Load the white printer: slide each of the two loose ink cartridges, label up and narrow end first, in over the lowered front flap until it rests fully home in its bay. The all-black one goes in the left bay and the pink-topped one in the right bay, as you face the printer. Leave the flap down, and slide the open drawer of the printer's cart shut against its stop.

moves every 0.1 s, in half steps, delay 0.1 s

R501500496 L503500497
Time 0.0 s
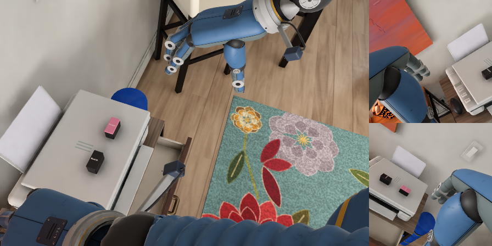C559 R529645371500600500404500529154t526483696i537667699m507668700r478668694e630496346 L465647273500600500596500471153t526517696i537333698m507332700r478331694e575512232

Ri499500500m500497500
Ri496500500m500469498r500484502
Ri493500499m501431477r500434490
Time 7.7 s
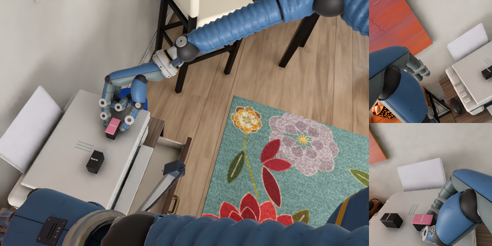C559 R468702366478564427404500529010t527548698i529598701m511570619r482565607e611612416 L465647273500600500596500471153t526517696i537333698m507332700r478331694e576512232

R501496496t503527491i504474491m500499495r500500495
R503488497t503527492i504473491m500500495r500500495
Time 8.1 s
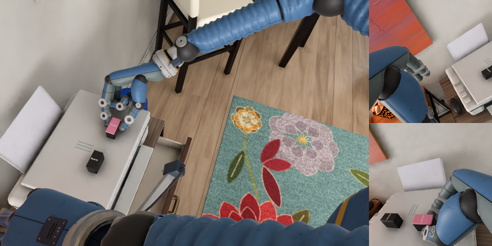C559 R468701366478564427404500529007t526550697i529597700m511569613r482565600e611611416 L465647274500600500596500471153t526517696i537333698m507332700r478331694e576512232

R533470472501528498500m500500495r500501496
R545474462501538498500m500500495r500501496
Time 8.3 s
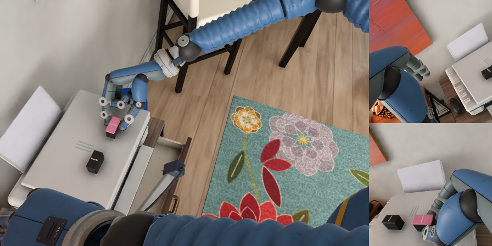C559 R469699366475564428405500532008t526550697i529597700m511570610r482565597e613609418 L465647274500600500596500471153t526517696i537333698m507332700r478331694e576511232

R556486453501542498500m500500495r500501496
R561496449501544498500m500501496r500501496
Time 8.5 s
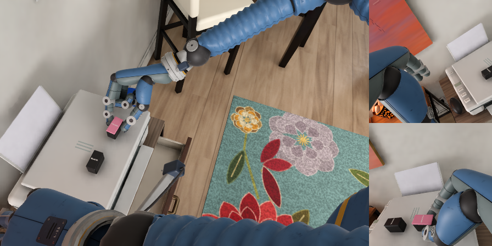C559 R471696363467565431409500543008t526550697i529597700m511570607r482566594e616604421 L465647274500600500596500471153t526517696i537333698m507332700r478331694e576511232

R563504446499544497500
R564506444499544497500t505527491m500502497r500502498
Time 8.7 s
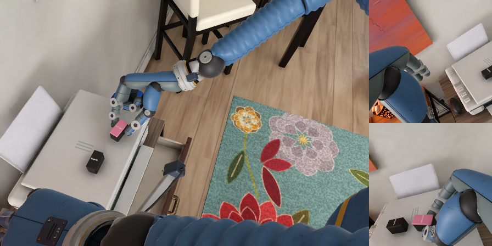C559 R477695359456565438419499558008t525550697i529597700m511570603r482567591e620601423 L465647273500600500596500471153t526517696i537333698m507332700r478331694e575512232

R564510442500544496500
R563508441500544496500 L501502496
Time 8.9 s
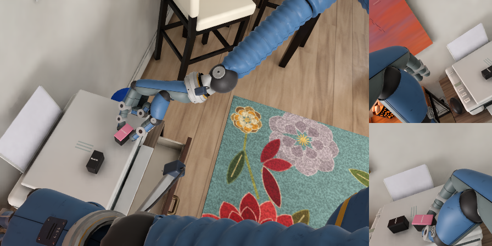C559 R480695356449565443425500566008t526550697i529597700m511571602r482568590e620601423 L465647273500600500596500471153t526517696i537333698m507332700r478331694e575512232

R562508439500544496500e454522469
R562510439499544497500
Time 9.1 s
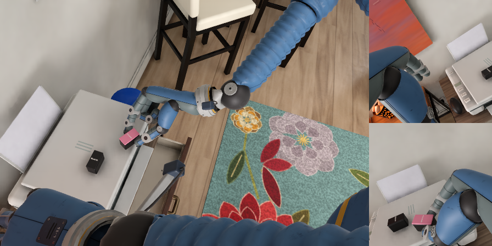C559 R485695352442566451435500576009t526550697i529597700m511572601r482569590e618602422 L465647274500600500596500471153t526517696i537333698m507332700r478331694e575512232

R558516442499544497500
R552522446501544498500
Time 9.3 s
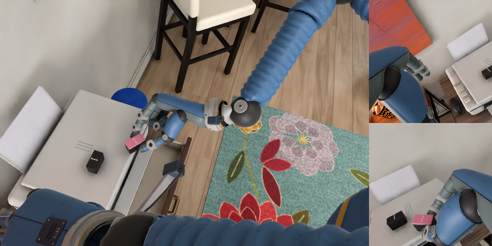C559 R490696348437566460446500584009t526550697i529597700m511572601r482569590e614605419 L465647273500600500596500471153t526517696i537333698m507332700r478331694e575512232

R544534449501546498500
R537546452501546496500
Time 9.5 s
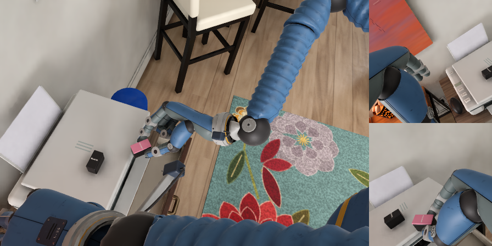C559 R496697344431566471461501592009t526550697i529597700m511572601r482569590e605611412 L465647273500600500596500471153t526517696i537333698m507332700r478331694e575512232

R530556458501548496500
R521560463501548498500
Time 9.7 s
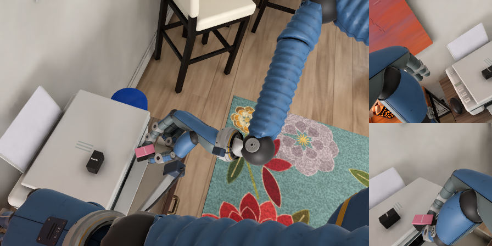C559 R499701341428567480474501597009t526550697i529597700m511572601r482569590e599617404 L465647273500600500596500471153t526517696i537333698m507332700r478331694e575512232

R514564471501548498500e440584398
R505568478501548498500
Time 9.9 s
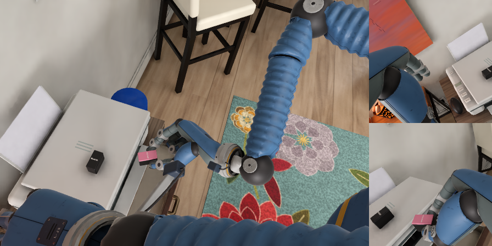C559 R500706339427567491488501599009t526550697i529597700m511572601r482569590e593623396 L465647273500600500596500471153t526517696i537333698m507332700r478331694e575512233

R498570484501548498500 L503500499
R494572487501548498500
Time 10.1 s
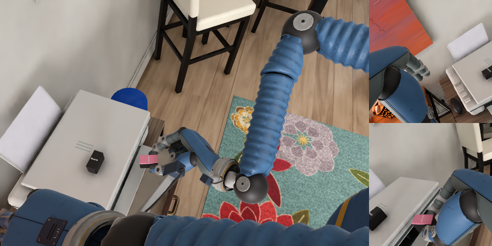C559 R500710338426568498499501600009t526550697i529597700m511572601r482569590e591627392 L465647273500600500596500471153t526517696i537333698m507332700r478331694e576512233

R494564489501544498500
R497552492501534498500
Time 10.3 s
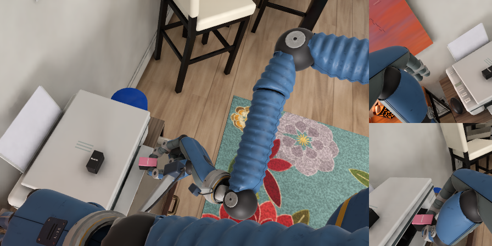C559 R500717338428568511516501599009t526550697i529597700m511572601r482569590e587637379 L465647273500600500596500471153t526517696i537333698m507332700r478331694e576512233

R499534493501522498500
R501518496500512500500
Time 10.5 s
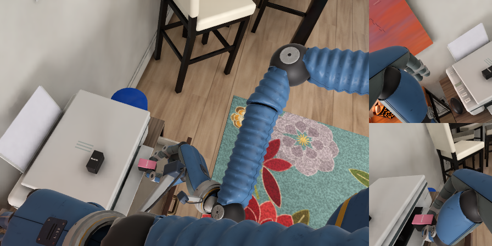C559 R499721338429568519526500597009t526550697i529597700m511572601r482569590e586640374 L465647273500600500596500471153t526517696i537333698m507332700r478331694e576512233

R501508498500504500500
hold
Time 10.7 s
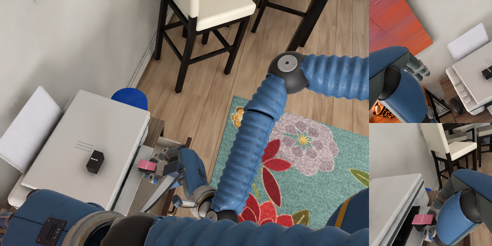C559 R499723338430568521529500596009t526550697i529597700m511572601r482569590e585641373 L465647273500600500596500471153t526517696i537333698m507332700r478331694e576512233

hold
hold
R503500499
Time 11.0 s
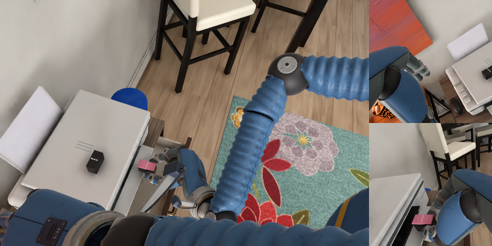C559 R499723338430569521529500596009t526550697i529597700m511572601r482569590e585641372 L465647273500600500596500471153t526517696i537333698m507332700r478331694e576512232

hold
R504502501t505526492
hold
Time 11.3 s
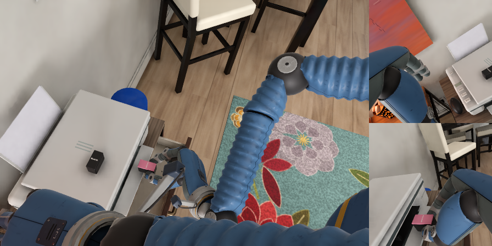C559 R499723338430569521529500596009t526550697i529597700m511572601r482569590e585641372 L465647273500600500596500471153t526517696i537333698m507332700r478331694e576512232

hold
hold
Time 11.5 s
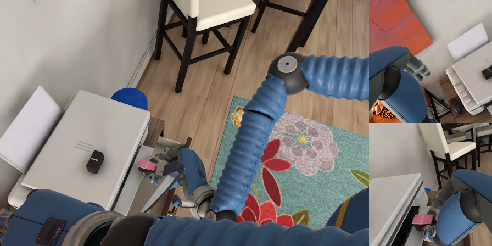C559 R499723338430569521529500596009t526550697i529597700m511572601r482569590e585641373 L465647273500600500596500471153t526517696i537333698m507332700r478331694e576512232

hold
R498502499
R495504502502502501500
R488506504
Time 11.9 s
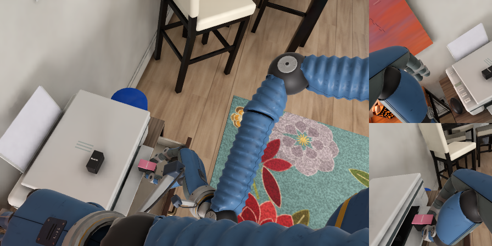C559 R499723338430569521529500596009t526550697i529597700m511572601r482569590e585641372 L465647273500600500596500471153t526517696i537333698m507332700r478331694e576512232

R483508506504504501500
R477506508
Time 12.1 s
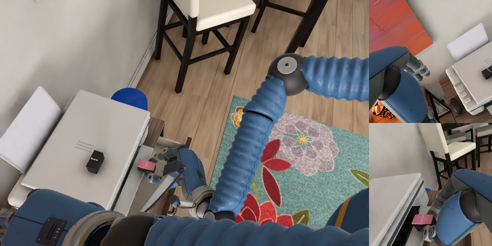C559 R498724338430568522530499595009t526550697i529597700m511572601r482569590e585641371 L465647273500600500596500471153t526517696i537333698m507332700r478331694e576512232

R475504507
R470502510500500500500
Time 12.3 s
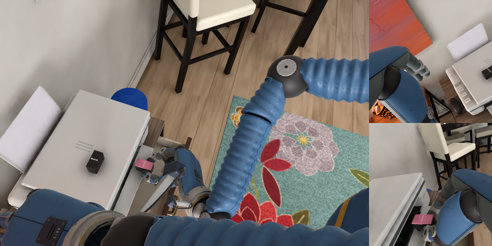C559 R496724339431568524531498595009t526550697i529597700m511572601r482569590e584641370 L465647273500600500596500471153t526517696i537333698m507332700r478331694e576512233

R468500511499500497500e493496491
R463500511
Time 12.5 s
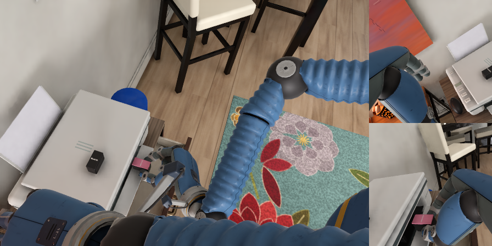C559 R494725340431568524531498595009t526550697i529597700m511572601r482569590e584641369 L465647273500600500596500471153t526517696i537333698m507332700r478331694e576512233

R461500512499500497500
R468500511499500497500
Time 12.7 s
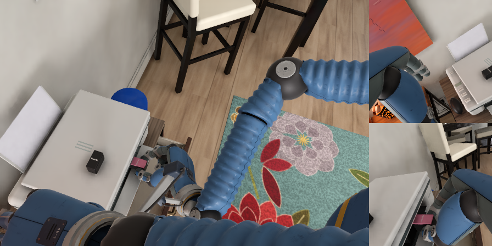C559 R491725341431569524531498595009t526550697i529597700m511572601r482569590e583641368 L465647273500600500596500471153t526517696i537333698m507332700r478331694e576512232

R475500509
hold
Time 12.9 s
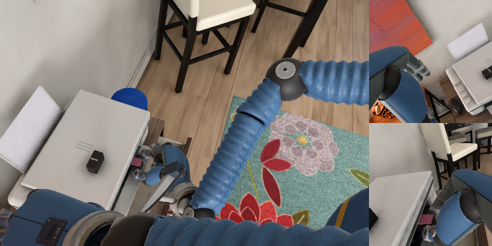C559 R487725342432570524532498595009t526550697i529597700m511572601r482569590e582640367 L465647273500600500596500471153t526517696i537333698m507332700r478331694e576512232

R496500500500498500500
R500500500
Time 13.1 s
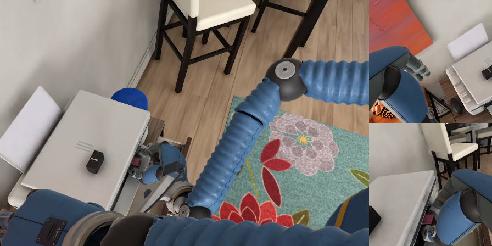C559 R486725342433570524532498595009t526550697i529597700m511572601r482569590e582640367 L465647273500600500596500471153t526517696i537333698m507332700r478331694e576512232

hold
hold
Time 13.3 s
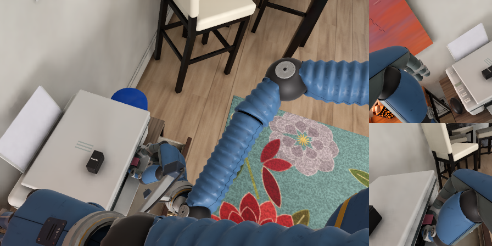C559 R485725342432570524531498595009t526550697i529597700m511572601r482569590e582640367 L465647273500600500596500471153t526517696i537333698m507332700r478331694e576512232

hold
Rt504520494i503480493
Rt501507498i501493498
Rt500499500i500501500
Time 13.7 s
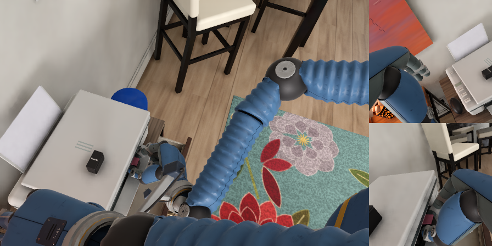C559 R485725342432570523531498595009t526550697i529598700m511572601r482569590e582640367 L465647273500600500596500471153t526517696i537333698m507332700r478331694e576512232

Rt500498500i500502500
Rt500497500i500503500
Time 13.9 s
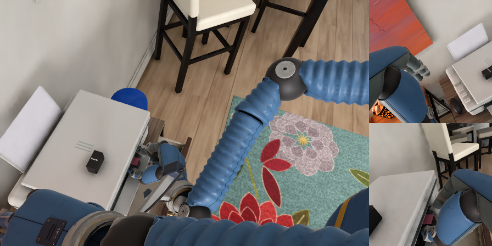C559 R485725342432570523531498595011t526549697i529599700m511572601r482569590e582640367 L465647273500600500596500471153t526517696i537333698m507332700r478331694e576512232

Rt500496500i499503500
Rt500495500i499506499m500498508r500497507
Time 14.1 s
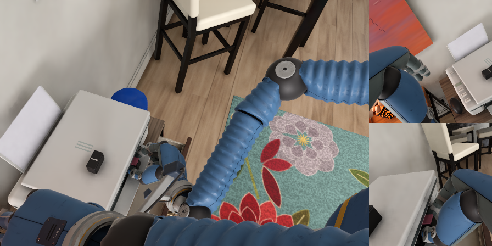C559 R485725342432570523531498595013t526547697i529601700m511572601r482569590e582640367 L465647273500600500596500471153t526517696i537333698m507332700r478331694e576512232

Rt500498500i499504499m500499507r500498508
Rm500499512r500498509
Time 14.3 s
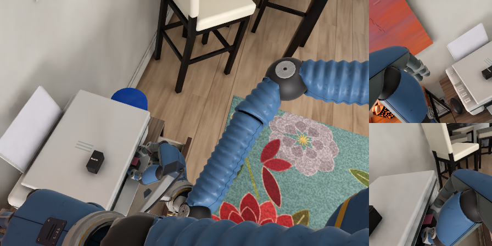C559 R485725342432570523531498595017t526545697i528603700m511571603r482568592e582640367 L465647273500600500596500471153t526517696i537333698m507332700r478331694e576512232

Rm500500507r500499509
R504500500m499501506r500498508
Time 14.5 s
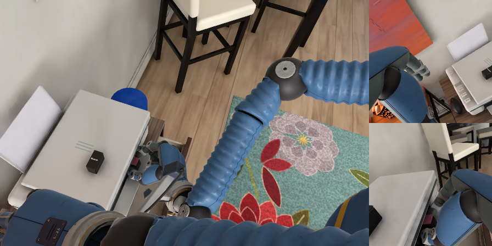C559 R485725342432570523531498595018t526544697i528606700m511570609r482566598e582640367 L465647273500600500596500471153t526517696i537333698m507332700r478331694e576512232

R512500496501502503500m499500504r500499505
R523502492504502506500m500500504
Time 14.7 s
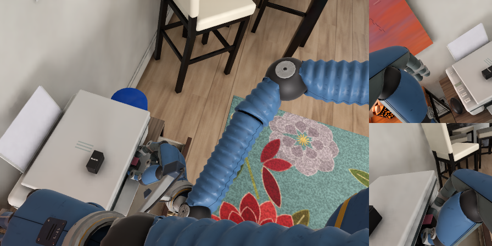C559 R485725342432570524531498595018t526544697i528606700m511571615r482565605e582640367 L465647273500600500596500471153t526517696i537333698m507332700r478331694e576512232

R539504488506504511500m500500503r500500501
R552506489509506515500m500500503
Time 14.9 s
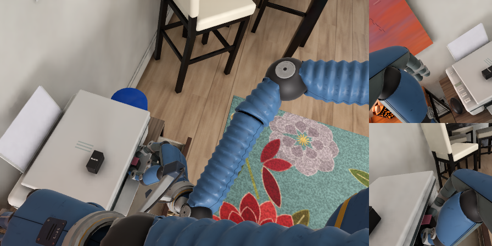C559 R487725342431568525532498595018t526544697i528606700m511570617r482564606e583641367 L465647273500600500596500471153t526517696i537333698m507332700r478331694e576512232

R553506502511508520500
R547510517513508522500
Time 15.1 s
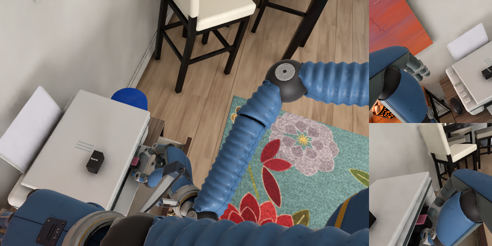C559 R492725341429565527533497594018t526544697i528606700m511570619r482564606e584643367 L465647273500600500596500471153t526517696i537333698m507332700r478331694e576512232

R535512531515508521500
R522512537513508520500
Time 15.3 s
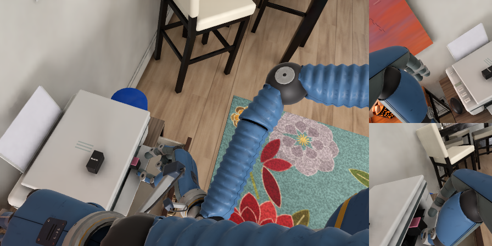C559 R495725343425559531535495593018t526544697i528606700m511570619r482564606e585646367 L465647273500600500596500471153t526517696i537333698m507332700r478331694e576512232

R502508531
R488506523
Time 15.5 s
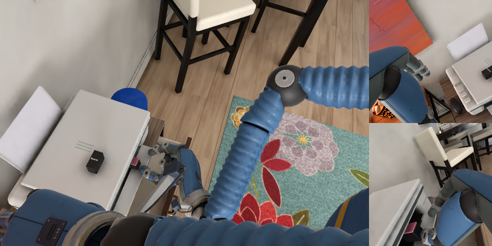C559 R496726345423554534537494593018t526544697i528606700m511570619r482564606e585646367 L465647273500600500596500471153t526517696i537333698m507332700r478331694e576512232

R477502514501502503500
R470502511
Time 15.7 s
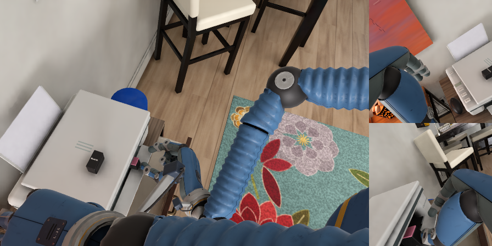C559 R496726348422552536538494592018t526544697i528606700m511570619r482564606e586647366 L465647273500600500596500471153t526517696i537333698m507332700r478331694e576512232

R468502509
R468502509e493500484
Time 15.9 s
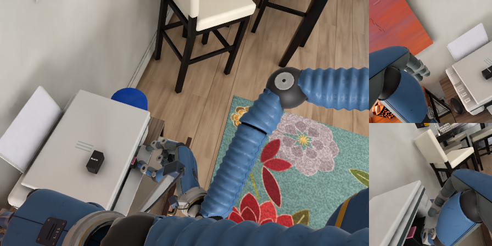C559 R492726349422551536539494592018t526544697i528606700m511570619r482564606e585647365 L465647273500600500596500471153t526517696i537333698m507332700r478331694e576512232

R470502510500500500500
R475504509
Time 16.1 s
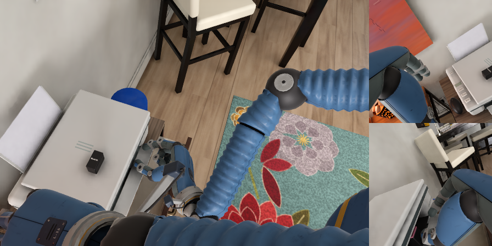C559 R490726350422551537539494592018t526544697i528606700m511570619r482564606e585647364 L465647273500600500596500471153t526517696i537333698m507332700r478331694e576512232

R482502508i500499500m499500500
R488502504
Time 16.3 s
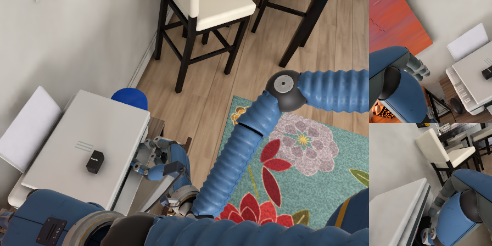C559 R487727351422551537539493592018t526544697i528606700m511570619r482564606e584647363 L465647273500600500596500471153t526517696i537333698m507332700r478331694e576512232

hold
Ri501500500
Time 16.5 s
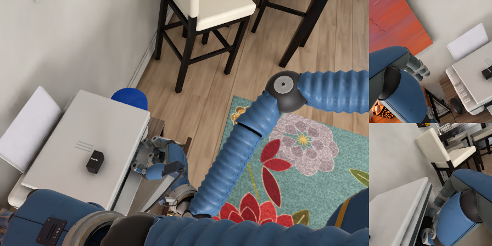C559 R486727351422551537539493592018t526544697i528606700m510570619r482564606e584647363 L465647273500600500596500471153t526517696i537333698m507332700r478331694e576512232

hold
hold
R512498496t501490500i499510500
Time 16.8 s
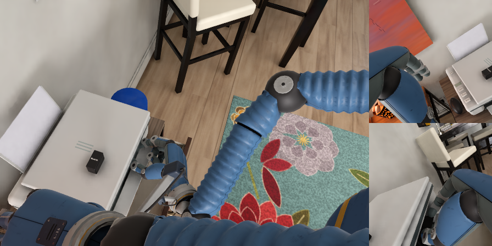C559 R486727351422551537539494592018t526544697i529606700m510570619r482564606e584647363 L465647273500600500596500471153t526517696i537333698m507332700r478331694e576512232

R527494492t500486500i498513500
R546488486500498500500
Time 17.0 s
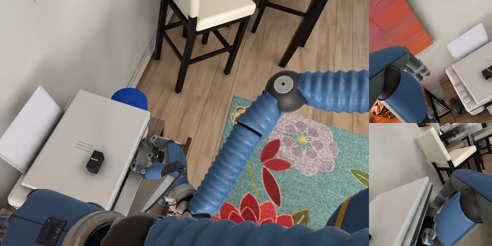C559 R486727351422551537539494592021t526542698i529608700m510570619r482564606e584647363 L465647273500600500596500471153t526517696i537333698m507332700r478331694e576512232

R559480483500496500500i499505500
R562466486501488498500
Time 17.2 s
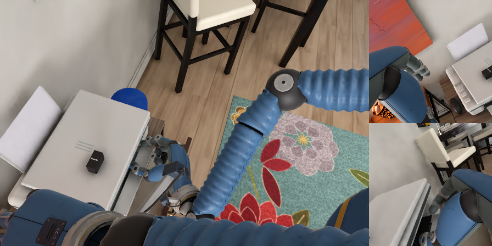C559 R489726350422551536538494592036t526532697i528617700m510570619r482564606e585647365 L465647273500600500596500471153t526517696i537333698m507332700r478331694e576512232

R554450489501476498500
R540438497501466496500i499500500
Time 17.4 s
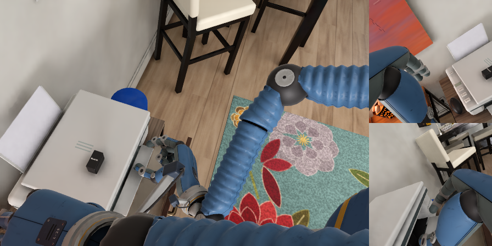C559 R494723348421552534536494593038t526531697i528619700m510570619r482564606e586645368 L465647273500600500596500471153t526517696i537333698m507332700r478331694e576512232

R525430502501460496500m501500500e520426599
R510430502502456494500
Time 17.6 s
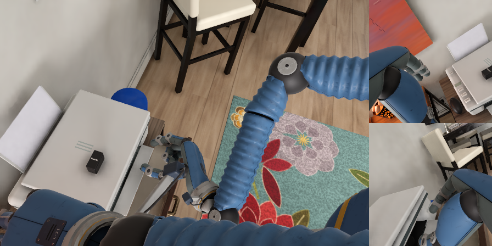C559 R499717347418552524524493597038t526530697i527619700m510570619r482564606e588637380 L465647273500600500596500471153t526517696i537333698m507332700r478331694e575512232

R499432502502456494500
R493434501500454494500
